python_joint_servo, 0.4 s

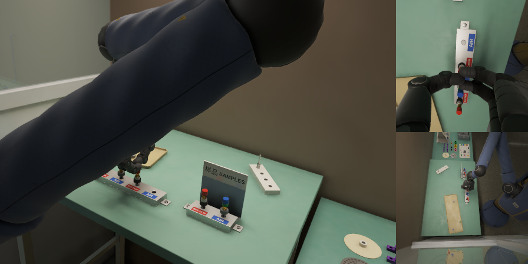R joints 24 131 -15 134 -71 35 -8, 380 -567 69, 1 0 -100, -69 72 -1, 0, tips 0 -6 155, 15 4 156, -15 4 158. Torso joints 432. Base. Camera -394 -479 501, 88 -30 -37, -28 -95 9
arm.servo_j([0.420, 2.285, -0.259, 2.343, -1.244, 0.609, -0.137])
arm.gripper.move(0.000)
arm.move_thumb(0.000, -0.006, 0.155)
arm.move_index(0.015, 0.004, 0.156)
arm.move_middle(-0.015, 0.004, 0.158)
torso.move(0.432)
base.move(0.000, 0.000, 0.000)

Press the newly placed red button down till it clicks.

arm.servo_j([0.422, 2.268, -0.280, 2.352, -1.238, 0.583, -0.132])
arm.move_thumb(0.000, 0.007, 0.148)
arm.move_index(0.015, -0.007, 0.152)
arm.move_middle(-0.015, -0.007, 0.151)
